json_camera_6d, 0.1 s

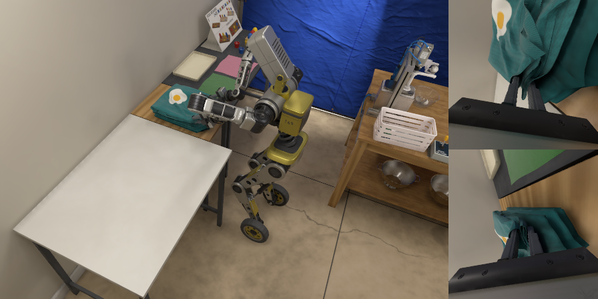R -74 -316 2077, -76 4 65, 46 74 49, 19. L -168 -173 1938, -77 6 63, 45 75 48, 19. Base. Camera 1385, 4 -68 -73
{"right": {"position": [-0.074, -0.316, 2.077], "rotation": [0.462, -0.675, 0.575, 0.461, 0.737, 0.494], "gripper": 0.019}, "left": {"position": [-0.168, -0.173, 1.938], "rotation": [0.447, -0.658, 0.606, 0.449, 0.751, 0.484], "gripper": 0.019}, "base": [0.000, 0.000, 0.000]}

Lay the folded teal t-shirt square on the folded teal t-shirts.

{"right": {"position": [-0.072, -0.316, 2.076], "rotation": [0.462, -0.676, 0.575, 0.461, 0.736, 0.495], "gripper": 0.019}, "left": {"position": [-0.167, -0.173, 1.938], "rotation": [0.448, -0.657, 0.606, 0.449, 0.752, 0.483], "gripper": 0.019}, "base": [0.000, 0.000, 0.000]}
